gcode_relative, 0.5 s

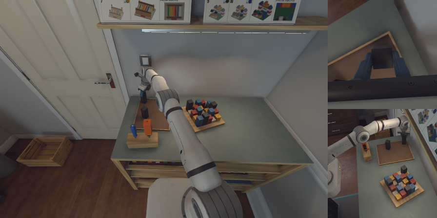R 802 331 105, 13 27 -95, 91 -41 0, 37. Base. Camera 4 151 755, 69 1 -72, 1 -100 0

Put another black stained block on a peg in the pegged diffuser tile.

G91 G1 X-0.6 Y-1.3 Z26.8 A0.0 B0.0 C0.0 S28.1
